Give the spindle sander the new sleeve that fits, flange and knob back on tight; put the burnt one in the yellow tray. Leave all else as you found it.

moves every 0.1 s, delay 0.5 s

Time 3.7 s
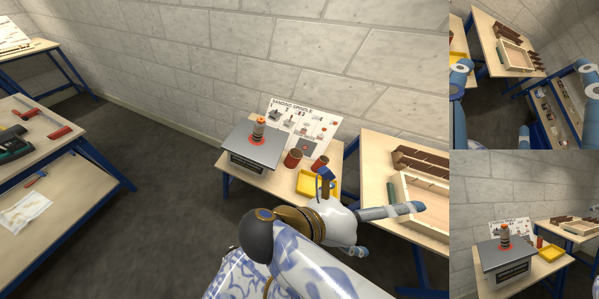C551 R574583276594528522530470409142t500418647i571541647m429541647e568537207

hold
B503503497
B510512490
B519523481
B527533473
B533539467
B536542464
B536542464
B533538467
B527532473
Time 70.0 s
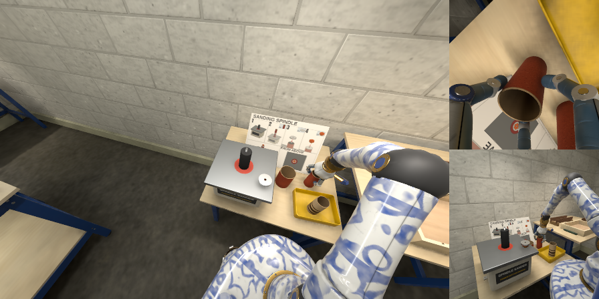C551 R624680353514596524404520478054t500465647i531518647m470517647e587562287

hold
R500491500
R500480500500499500500
R500469499499497500500
R500460500499495499500e490481486
R500453500499495499500e488480484
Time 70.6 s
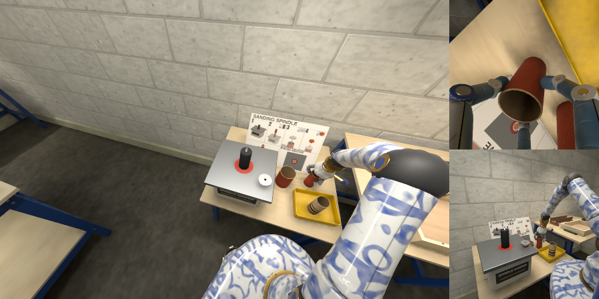C551 R624680353514596524404520478050t500468646i529517647m471517646e587562287

R500450500499494499500e489481482
R500449500499494499500e490483481
R500448500499494499500
R499448500499494499500
R498449501499494499500
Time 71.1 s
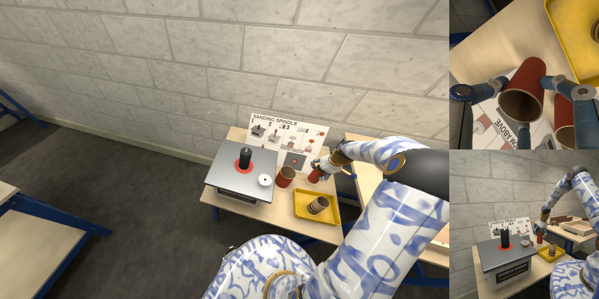C551 R624664353514596524406521473050t500468646i529517647m471517646e584556282

R495450501499493499500
R491450500499493499500
R485452500498493499500
R479454501498492500500
R472458501499491500500
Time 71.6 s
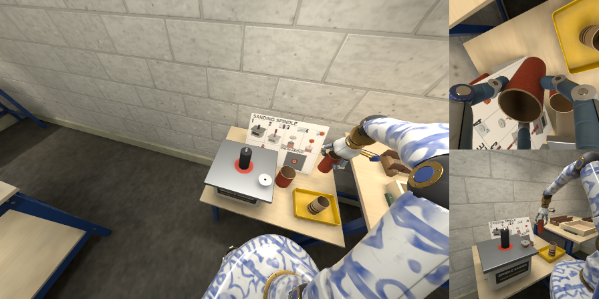C551 R624635353514596524410523462050t500468646i529517647m471516646e578546271

R466463501499491500500
R459471501499491501500
R455477502500492501500
R452484501500492501500
R450491501499492502500
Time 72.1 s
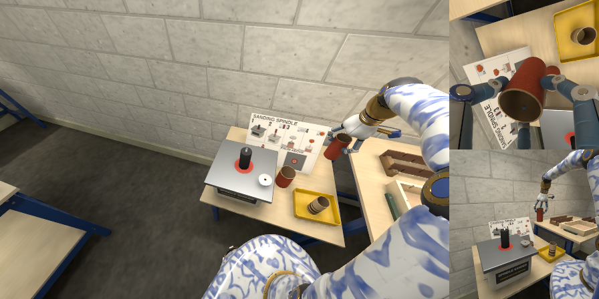C551 R615608353513596524417524449050t500468646i529517647m471516646e573541265

R449496501499493502500
R450499501500493502500
R449501500500493502500
R449502501500494502500
R449503502500494502500
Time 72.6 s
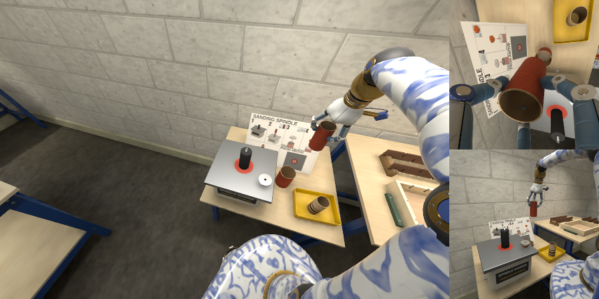C551 R591595353508596525426523436050t500468646i529517647m471516646e564536259

R450503501501493502500
R450503500501493502500
R450503500500494502500
R451503501500494502500
R454502501501494502500
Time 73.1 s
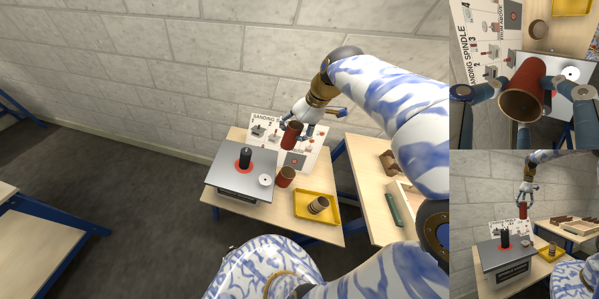C551 R562595353502597526434521428050t500468646i529517647m471516646e558534255

R464501501501495501500
R475501500500497501500
R488501500
hold
hold
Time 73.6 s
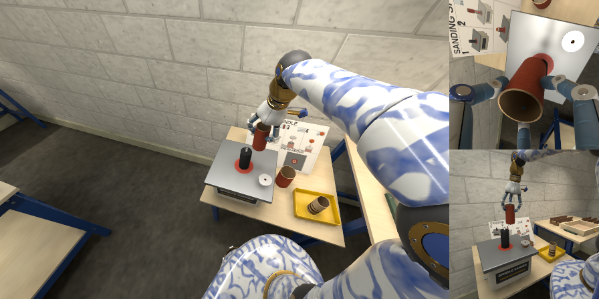C551 R534597353496596527443520420050t500468646i529517647m471516646e553534256

hold
R501508499
R501517498
R501517499
R501512499
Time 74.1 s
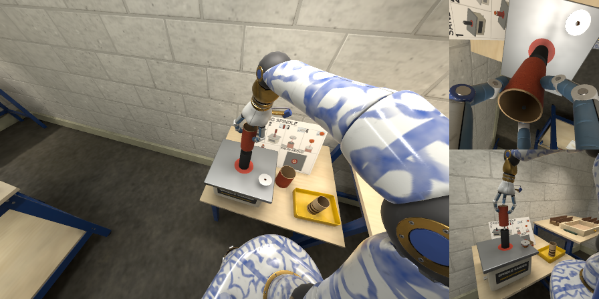C551 R524598353494596527446519418050t500468646i529517647m471516646e552535258

R500509499
R500508500
R500511500
R501516500
R501525500
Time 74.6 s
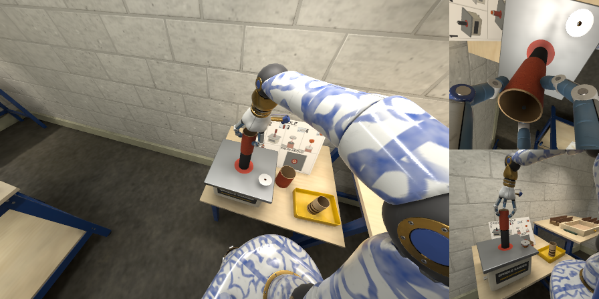C551 R525604353494596527446519418050t500468646i529517647m471516646e552535258

R501533501501500500500
R500537501
R501536501
R501531501
R501524500
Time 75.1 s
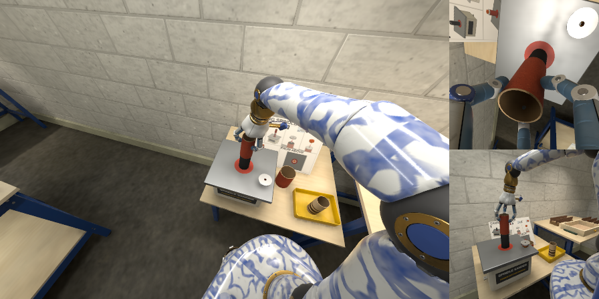C551 R525611353494596527446519418050t500468646i529517647m471516646e552535259

R501517500i484488494m517491494e497502506
R501511500
R501505500
hold
hold
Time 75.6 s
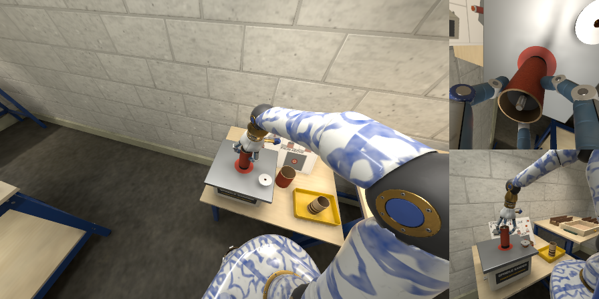C551 R525630353494596527446520418050t500468646i529518646m471516646e553537265

Rt500510497i488491496m513494496
Rt500503499i496497499m505498499
Rt500499500i501500500m499500500
Rt500499500i501501500m499500500
Rt500498500i502501500m499501500
Rt500497500i502501500m499501500
Rt500494500i505503500m497503500
Rt500491500i507504500m493505500
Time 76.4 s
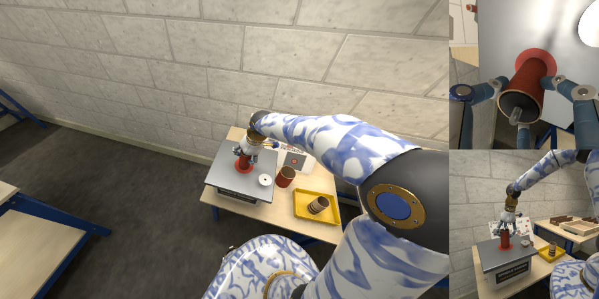C551 R525634353494596527446520418051t500467646i528517646m470516646e552538267

Ri506503500
Rm496502500
Rm499501500
Ri501500500
R500498500
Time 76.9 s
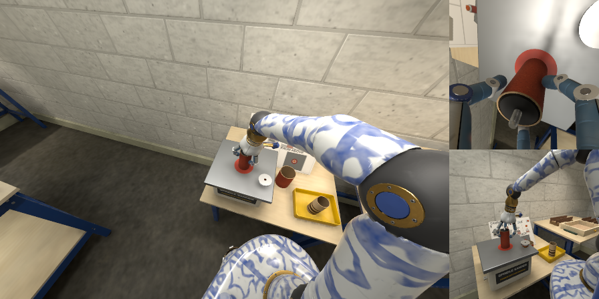C551 R525634353494596527446520418058t500463647i532519646m467518647e552538267

R500490500
R500480500
R500470500498498499500
R501464499497497499500
R509466490495496498500
R519473479493494497500
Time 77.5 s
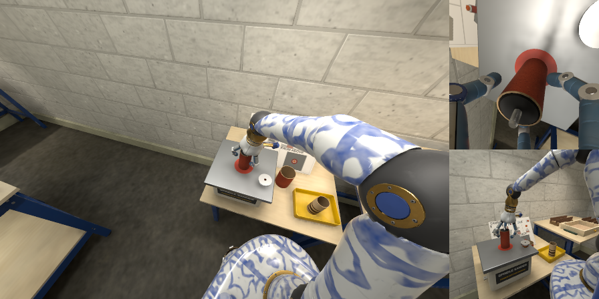C551 R525634353494596527446520418072t500456646i537522646m462522647e552538266

R526487471493494498500
R531502465493494498500
R531514464492494497500
R528524469491493497500
R520535479491493498500
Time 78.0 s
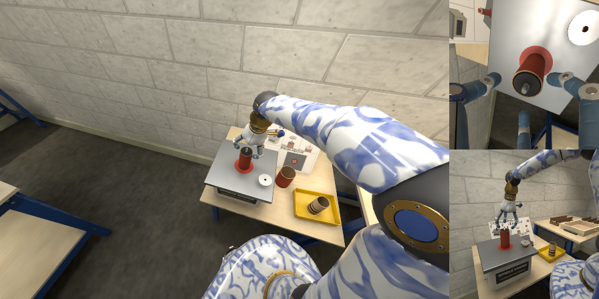C551 R527618351495597523450518415072t500456646i538522646m462522647e552536261

R511540488493494498500
R505535495495496498500
R501525498496497499500
R500512500
R500503500
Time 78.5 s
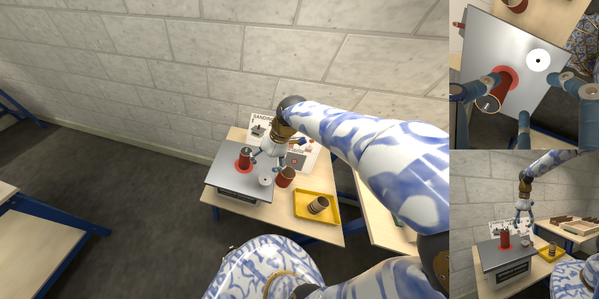C551 R543621334498600509462508408072t500456646i538522646m462522647e553533251

hold
hold
R500507500
R500515500
R500519500
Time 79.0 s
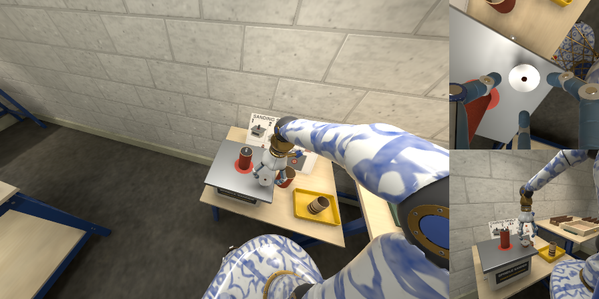C551 R546637330499600500469500405072t500456646i538522646m462522647e556535259

R500518500
R500516499
R500513499
R500507500
hold
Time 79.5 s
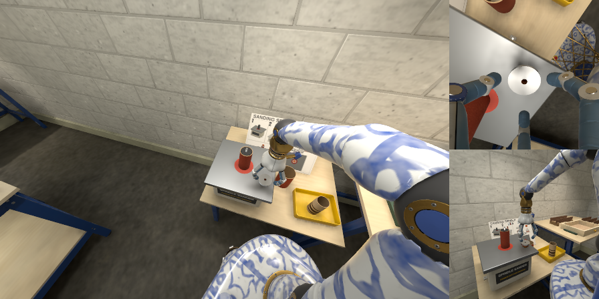C551 R546640330500600500469500405072t500456646i538522646m462522647e557536260

hold
Rt500503500i498499500m502499500
Rt500505500i496498500m504497500
hold
Rt500505500i496497500m504497500
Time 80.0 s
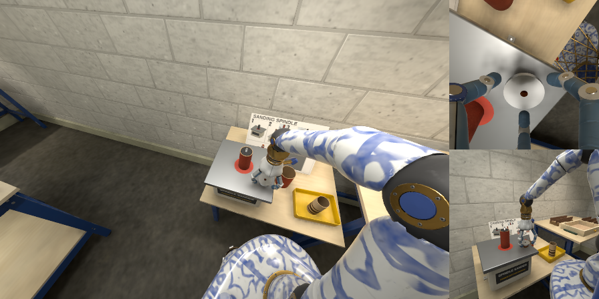C551 R545648330499600500469500405072t500456646i538522646m462522647e558538265

Rt500505500i496497500m504498500
Rt500505500i496497500m504498500
Rt500505500i496498500m504498500
Rt500505500i496498500m504498500
Rt500501500i496498500m504498500
Rt500503499i496498499m504498499
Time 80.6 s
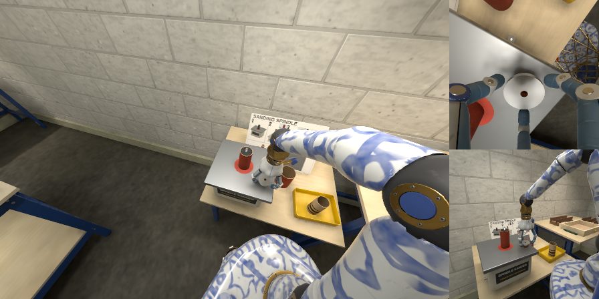C551 R545648330500600500469500405062t500462647i534519646m466519647e558538264

Rt500509497i488493496m512493496
Rt500516494i481489492m519489492
Rt500517494i479488491m521488491
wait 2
R500493500
R500484500i480488492
R500474500500499500500
R500466500500497500500
R499459501499497500500
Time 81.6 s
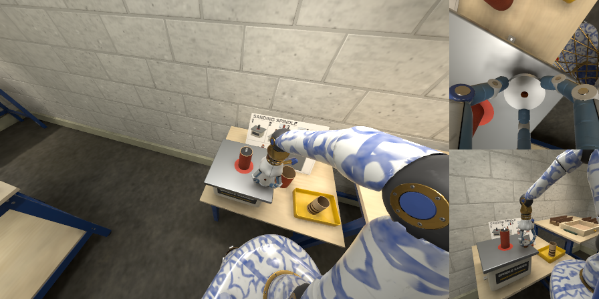C551 R545648330500600500469500405050t500468646i529517646m471517646e558538264

R497454503499497500500
R491457510500495500500
R484462518500495500500
R476475527499495500500
R471489533499495500500
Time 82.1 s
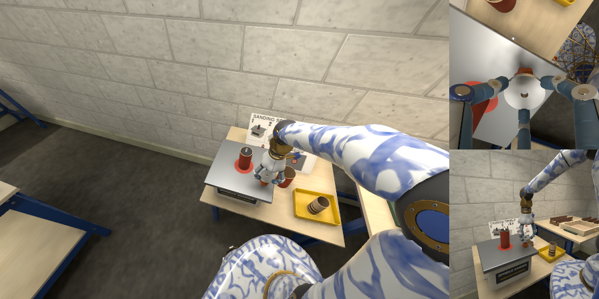C551 R546637330500600501471501404050t500468646i529517646m471517646e556535259

R470499535500496500500
R471504532501497500500e493516535
R477505525501498500500e492513527
R485504517e494510519
R493503509500499501500
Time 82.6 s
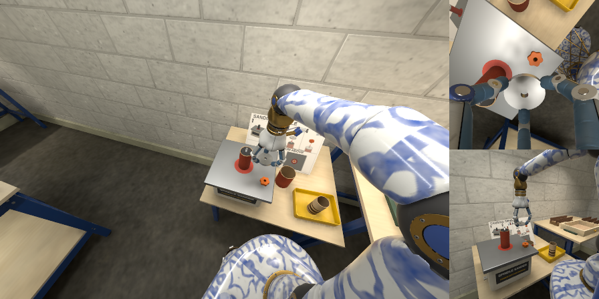C551 R538616338500600500479500402050t500468646i529517646m471517646e555536260

hold
R499499500501500500500
hold
hold
R501506500
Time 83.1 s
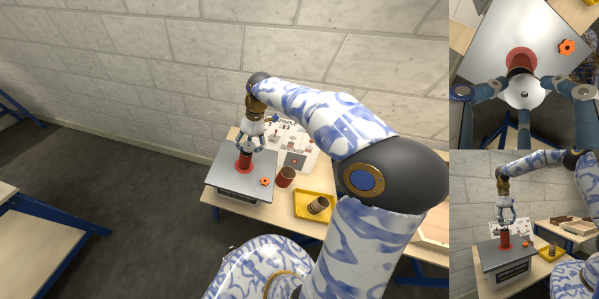C551 R525617353500600500483500401050t500468646i529517646m471517646e552543276

R501511500
R501509500
R501506501
R501505500
R500504500
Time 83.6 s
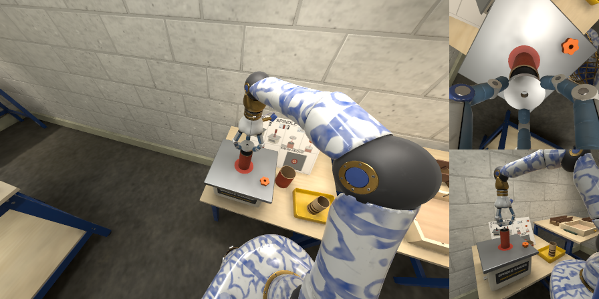C551 R524617353500600500484500401050t500468646i529517646m471517646e552544277

hold
hold
hold
R500504500
R500507500
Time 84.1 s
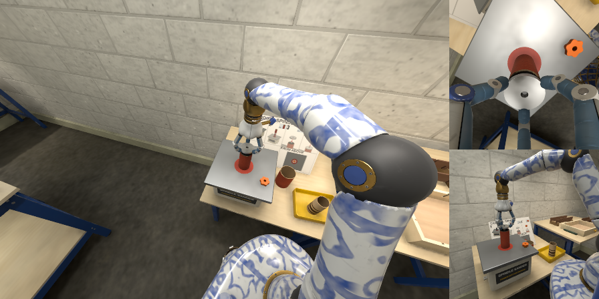C551 R525622354500600500484500401050t500468646i529517646m471517646e553544278

R500508500
R501507500t500512496i485491494m515491495
R501504500t500504499i495497499m505497499
Rt500499500i501500500m499500500
R500501500t500499500i501501500m499501500
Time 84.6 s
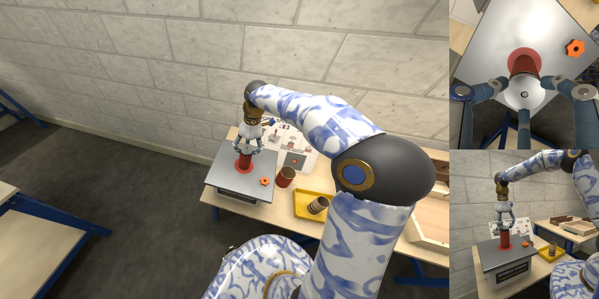C551 R525624354500600500484500401050t500468646i529517646m471517646e553545278

Rt500498500i502501500m499501500
Rt500498500i502501500m498501500
Rt500494500i505503500m495503500
Rt500492500i506503500m494504500
Rm495503500
hold
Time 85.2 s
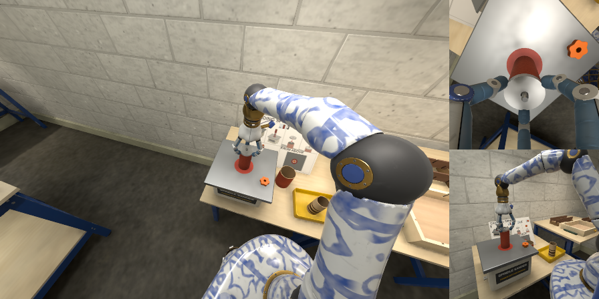C551 R525626354500600500484500401054t500466646i530518646m469518646e553545279

R500498500
R500491500
R501483499t500502500i498499500m502499500
R504475495500501500500t500504500i496498500m504497500
R508473490500502500500
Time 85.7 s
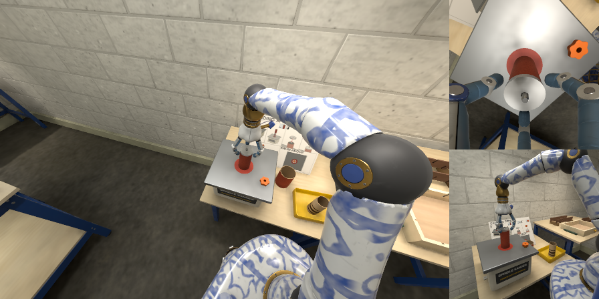C551 R525626354500600500484500401067t500458646i536521646m464521646e553545279

R518483479500503500500t500504500i496498500m504497500
R527497469499504500500t500504500i496498500m504498500
R531505464499505500500t500501500i498499500m502499500
R530510465499505500500t500507499i491495498m509495498
R526520470499505500500t500501500i499499500m501499500
